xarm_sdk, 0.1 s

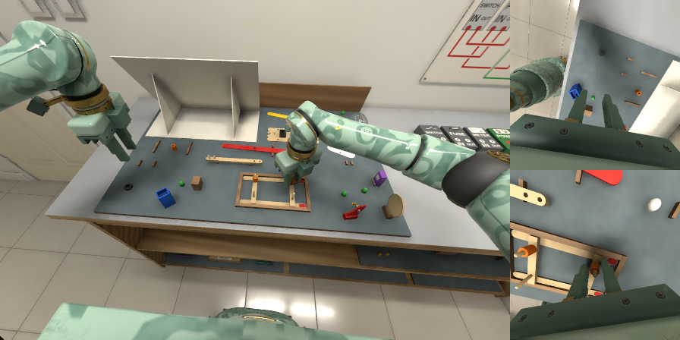R 486 -74 39, 1 0 -100, 51 -86 0, 25. L 440 341 175, -1 1 -100, 100 9 -1, 29. Base. Camera 144 7 511, 62 6 -78, 9 -100 0
right.set_servo_cartesian([486.0, -73.5, 39.4, 179.9, -0.3, 30.8])
right.set_gripper_position(193)
left.set_servo_cartesian([439.5, 340.6, 175.2, -179.6, -0.5, 95.4])
left.set_gripper_position(222)
base.move(0.0, 0.0, 0.0)

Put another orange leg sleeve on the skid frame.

right.set_servo_cartesian([485.4, -73.5, 45.9, 179.9, -0.4, 30.8])
left.set_servo_cartesian([477.3, 339.1, 152.7, -179.6, -0.5, 104.9])
